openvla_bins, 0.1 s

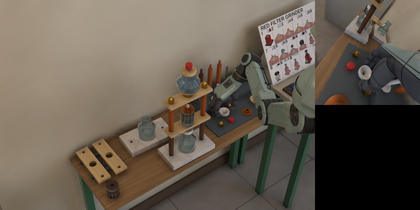R 310 23 2126, 2 73 68, -92 27 -27, 58, tips 19 18 149, 31 94 150, 8 94 150, -13 48 79. Base. Camera 1509, -2 -73 -68

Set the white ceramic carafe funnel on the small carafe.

128 129 128 128 128 128 129 128 128 128 128 128 128 128 128 128 128 128 128 128 128 128
